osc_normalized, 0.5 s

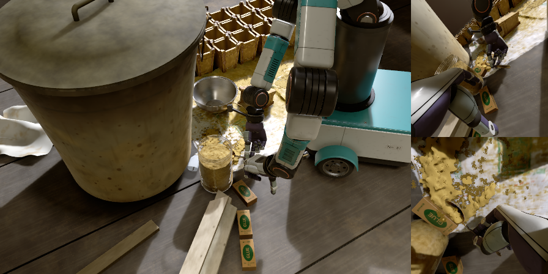R 303 194 35, 1 89 -46, -12 -45 -88, 0, tips 15 41 121, 24 53 121, 6 55 122, -8 29 64, -17 31 56. L 240 346 118, 0 0 -100, -76 64 0, 93, tips 15 10 122, 24 -103 119, 7 -105 122, -9 -31 78, -18 -32 70. Camera 181 1194 1204, 18 -66 -72, -98 -22 -4

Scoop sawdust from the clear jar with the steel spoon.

[-0.007, 0.000, 0.099, 0.377, -0.178, -0.056, 1.00, 0.000, 0.000, 0.000, 0.000, 0.000, 0.000, 0.000, 0.000, 0.000, 0.000, 0.000, 0.000, 0.000, 0.000, 0.000, -0.005, 0.007, 0.000, 0.000, 0.000, 0.008, -1.00, 0.000, 0.000, 0.000, 0.000, 0.000, 0.000, 0.000, 0.000, 0.000, 0.000, 0.000, 0.000, 0.000, 0.000, 0.000]
